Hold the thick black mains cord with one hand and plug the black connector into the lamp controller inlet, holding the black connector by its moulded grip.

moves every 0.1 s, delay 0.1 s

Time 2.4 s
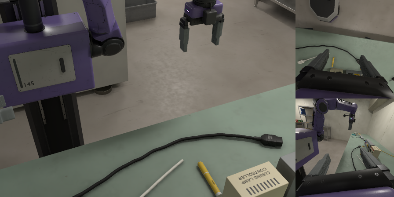C539 R418629404584507555554470421094e312612430 L540624465500600500593500536094e462583493

hold
R504503498500500501500 L505504498501502499500
R511508495499500502500 L512511494502505498500
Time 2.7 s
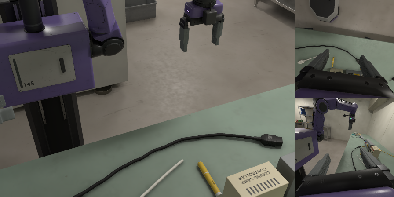C539 R418629404584507555554470421094e312612430 L540624465500600500593500536094e462583493

R519514492499500504500 L521519489504510497500
R526519489499500505500 L528526485506514495500
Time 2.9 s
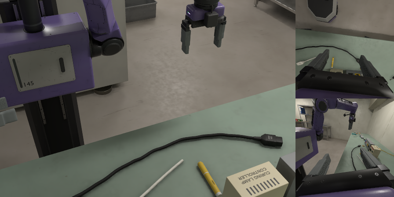C539 R421631403583509555554470422094e314612429 L542626464502600501595498532094e463583492

R527521488498500507500 L531528484507517494500
R525521489498500507500 L529527485508519493500
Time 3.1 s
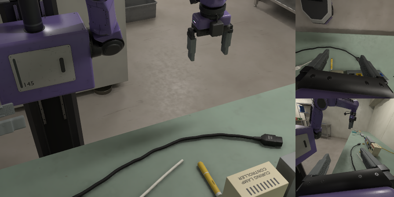C539 R427636400583513555556472422094e321610425 L550633461506600506598493520094e468586487

R522519491498501507500 L526524487508520492500
R520518492498501507497 L524522488508520492497e506514480
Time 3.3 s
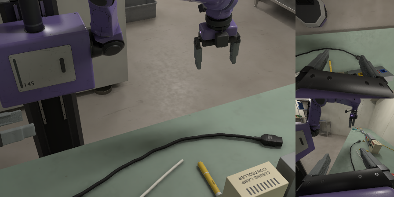C539 R430639398582517555557473423094e324610424 L553636459510599510599489510094e470587486

R518517493498501508500 L522520489508519492500
R517517493498501508496 L521519490508519492496
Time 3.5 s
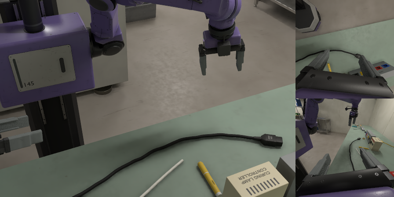C539 R434642397581521554558475423091e328609423 L558640456516598513599484497091e471589482

R516517494498501508500 L521519491508519492500
R514516494497500507500 L519518491508520493500
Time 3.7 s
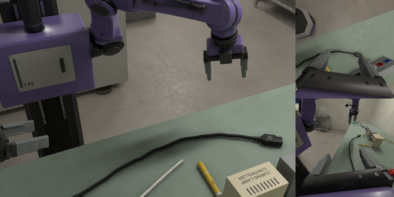C539 R438646395580527553559478423089e334608421 L563645454524596516596479481089e472593478

R514515495497500507500 L518517492508520493500
R513515495498500507497 L518516492508520492497
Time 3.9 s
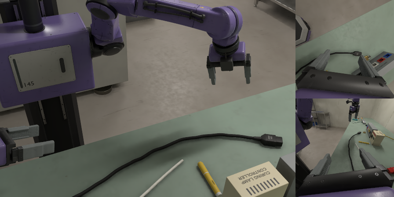C539 R440649394579532553561479423089e338608420 L566648452530594518592477467089e473594476

R513515496498501508500 L517516492508519492500
R512514496498501507500 L516515492508519492500e500503496
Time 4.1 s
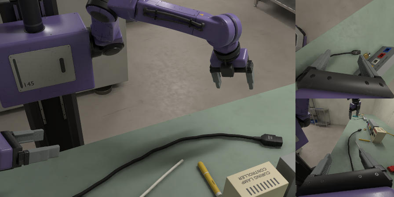C539 R442651394577535553561480423086e340608420 L569651451535592518587475458086e472595475

R512515497498501507500 L515515492508519493500
R511515496498500507497 L516514493508520493497
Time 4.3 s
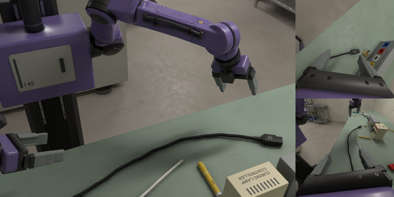C539 R445654393576540552562483423086e345608419 L572654449543588518578473443086e473596474

R510515497498500508500 L515515493509520492500
R510514497497500508500 L515515492508520492500
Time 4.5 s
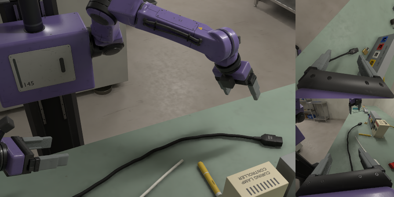C539 R447656392574543552562484424083e347608419 L575656449548586517571473435083e473596473

R510514498497501508500 L514515492508519492500
R510514498498501507497 L514514493508519493497
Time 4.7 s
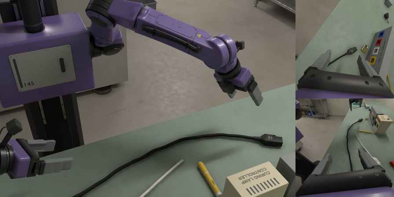C539 R449659392572548551563486424083e350608419 L578659447554583515561474425083e472597472

R509515498498501507500 L513514493508519493500
R509515498498500507500 L513514493508519493500
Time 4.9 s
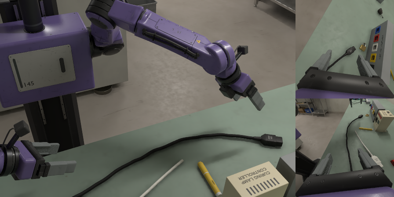C539 R451663391569553550563489423080e355608419 L581663445561579512547476415080e473598471

R509515498498500507500 L512515493508519493500
R508515498498500507496 L512515493508520493496
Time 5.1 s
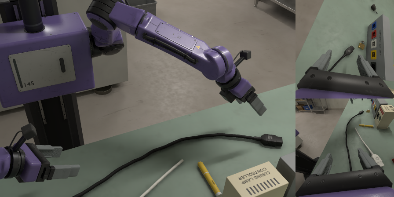C539 R452665391567556549564491424080e357608419 L583665444564576509538478410080e473599471

R508516499498500508500 L512516493508520493500
R508517500497500508500 L512515493508519492500
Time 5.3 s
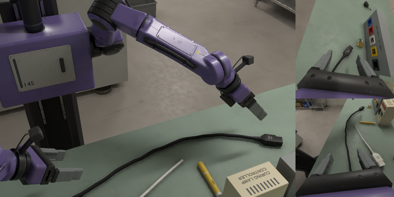C539 R454668390563560549564493424076e362609419 L585668442569572503522483404076e475599471

R508518500497500507500 L512517494508519493500
R508518501498501507500 L512518493508519493500
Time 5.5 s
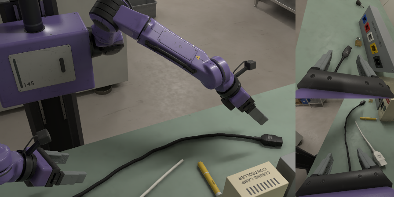C539 R455671390561563548565495424076e364609419 L587670442572569500513486402076e475600470

R507520501498501507500 L511519494508519493500
R507521502498501507500 L511520494507519493500
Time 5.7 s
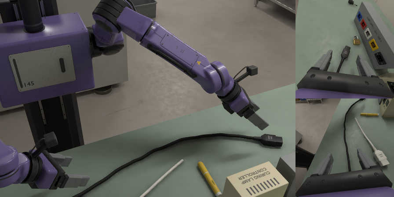C539 R457674391558566547565497424076e367610420 L590674440575566494500491400076e477600470

R506521502498500506500 L510520495506516494500
R506519503499500505500 L509519496504512496500
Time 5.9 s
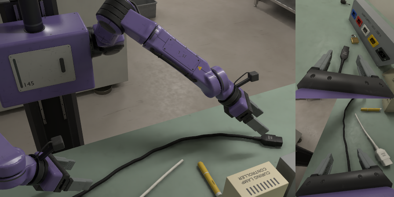C539 R458678391555570546564499424076e370611420 L592678439576564488488496401076e480601470

R504514502499500503500 L506514497503507497500
R502508501 L503507498
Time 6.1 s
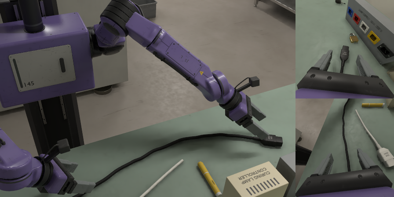C539 R459683391553572545565501424076e373612420 L594682438577562484480500402076e484603469

L501502500
hold
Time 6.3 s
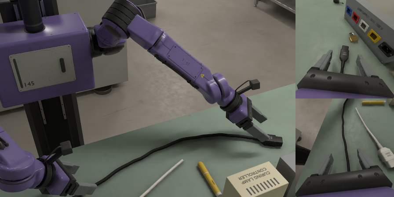C539 R459683391553572545564500424076e373612420 L594683438577561484479500402076e484604469

R500500501
hold
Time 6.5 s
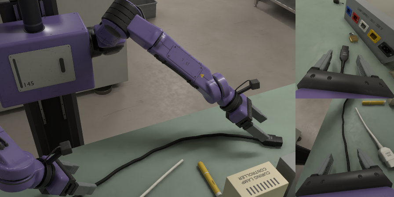C539 R459683392553572545565500424076e373612420 L594682438577561484479500402076e484604469

hold
hold
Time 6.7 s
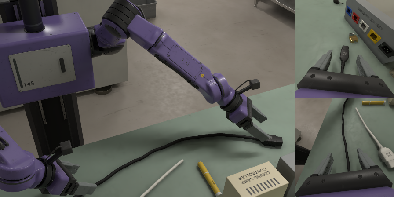C539 R459683392553572545565500424076e373612420 L594683438577561484479500402076e484604469

R504505502500500500466 L505506498500500501486
R509512505 L511513496
R513520508 L516521496499501501500
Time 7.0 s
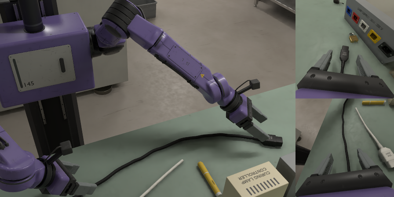C539 R460684392553572545564500424068e373613420 L594683438577561484479500402068e484604469

R514524508 L516524496
R509521507 L512521497
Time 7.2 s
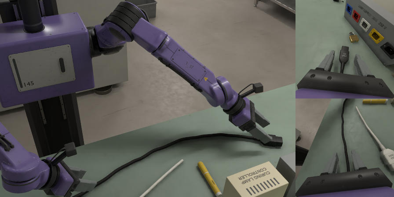C539 R463688393553572545565501424042e376615419 L598688437577562483479500402062e490608468

R505515505 L507514498
hold
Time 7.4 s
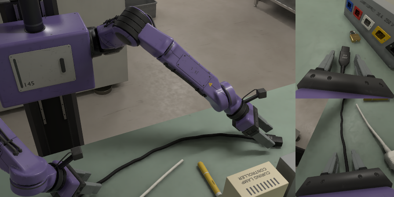C539 R465692395553572545565501424042e378617419 L600692436576562483478499402062e492611467

L500502500
R500500500
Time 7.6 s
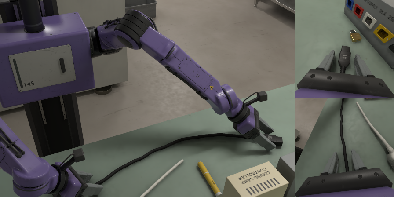C539 R465693395553572545565500424042e378617419 L601693436576562483478499402062e492611467

R500500500500500500460 L500500500500500500460
R500500500500500500460 L500500500500500500460
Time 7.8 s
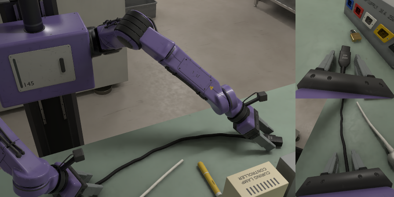C539 R465693395553572545564500424042e378617419 L601693436577562483478499402062e492611466

R500500500500500500460 L500499500500500500460
L500500500500500500490
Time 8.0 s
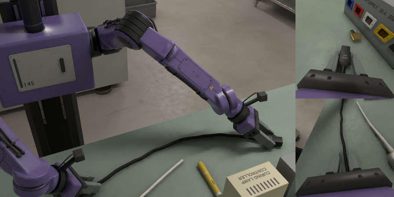C539 R465693395553572545565500424009e378617419 L601693436576562483478499402033e492611466

L500499500500500500490
L500500500500500500490
hold
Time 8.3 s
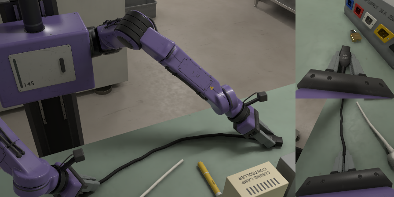C539 R465693395553572545565500424009e378617419 L601693436576562483478499402033e492611466

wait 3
R500493501 L497490499
R500486501500499499500 L494481496500502500500
R499481501500498499500 L487474491500508500500
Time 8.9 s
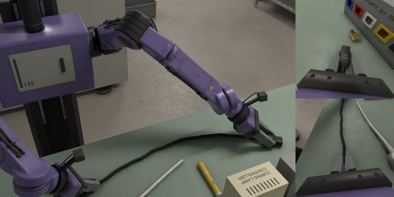C539 R465693395553572545565500424009e378617419 L601692436576562483478499402033e492611467

R498482502500497500500 L481474486501515500500
R498486502500496500500 L476478482501519500500
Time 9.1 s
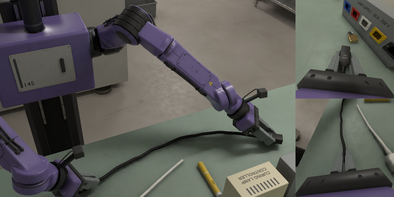C539 R465690395553572546565500424009e377616420 L599688435576562480475499403033e491607469

R498489502500496500500 L475484479500520500500
R499492501500496500500 L473489478500520501500
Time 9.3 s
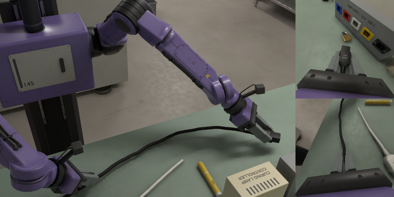C539 R464687396551572547567500426009e377615420 L594683432573562472464501407033e491601474

R499494501500497500500 L473492477500520501500
R499496501500497500500 L472493477500521501500
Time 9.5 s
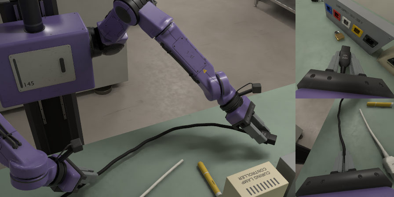C539 R464685396550572548569500428009e377615420 L590681427569562463452500412033e492597479

R499497501 L472495477500521501500
R499497501500498500500 L472496477500520501500
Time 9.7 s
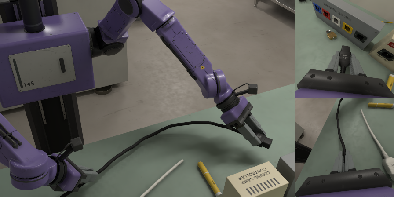C539 R464684396549572549571500429009e377615420 L584680423563562454441501419033e494594485

L473498477500520501500
R500498501500499500500 L473500476500520501500e525501528
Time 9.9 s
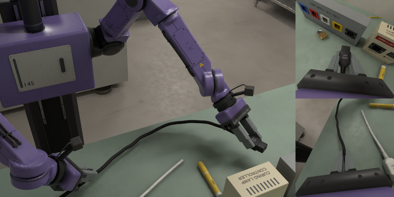C539 R464684396549572550571500430009e377615420 L579679419556563446431501428033e498592491

R500499500500499500500 L473501476500521501500e530507529
L474502476501520501500
